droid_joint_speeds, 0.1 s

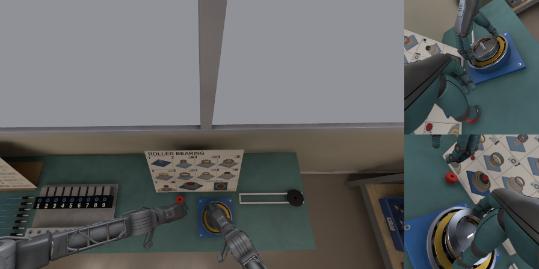R joints -42 10 -26 99 -10 -21 -2, 155 -62 71, 0 1 -100, 84 55 0, 93, tips 16 -8 124, 21 100 126, 4 99 126, -12 96 121. L joints 9 52 -82 108 11 -22 8, 175 111 111, 1 1 -100, -30 95 0, 30, tips 15 -24 124, 21 -70 126, 4 -69 125, -13 -70 122. Torso joints 722. Base. Head 0 69. Camera 216 0 1000, 36 0 -93, 0 -100 0

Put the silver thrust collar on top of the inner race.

[-0.03, -0.04, 0.05, -0.04, -0.09, 0.01, -0.02, 0.19, 0.000, 0.000, 0.000, 0.000, 0.000, 0.000, 0.000, 0.000, 0.000, 0.000, 0.000, 0.000, 0.00, 0.00, 0.00, 0.00, 0.00, 0.00, 0.00, 0.69, 0.000, 0.000, 0.000, 0.000, 0.000, 0.000, 0.000, 0.000, 0.000, 0.000, 0.000, 0.000, -0.001, 0.000, 0.000, 0.00, 0.00, 0.00]
